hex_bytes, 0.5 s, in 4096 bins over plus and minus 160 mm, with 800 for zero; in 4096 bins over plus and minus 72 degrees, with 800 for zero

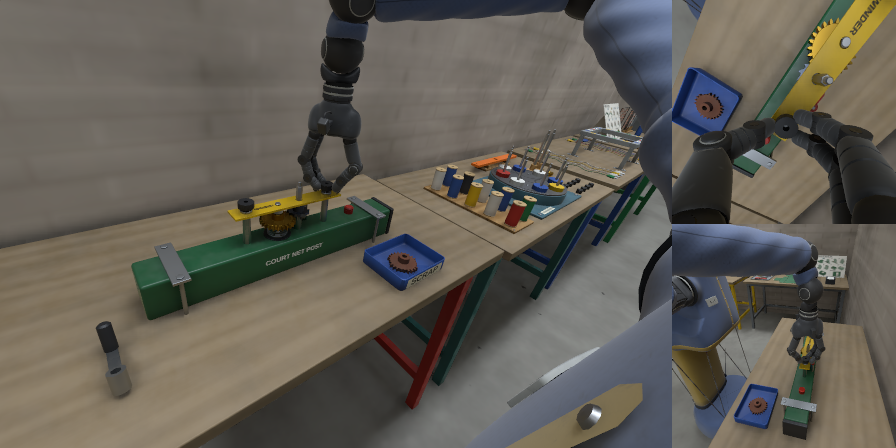R 15 290 669, 0 100 0, -94 0 35, 20, tips 0 -22 176, 15 21 177, -15 21 177. Camera 472, 6 51 86, 99 -11 0

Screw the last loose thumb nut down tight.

81D8008087F87F9C89F5880077983D80087282880085B81E
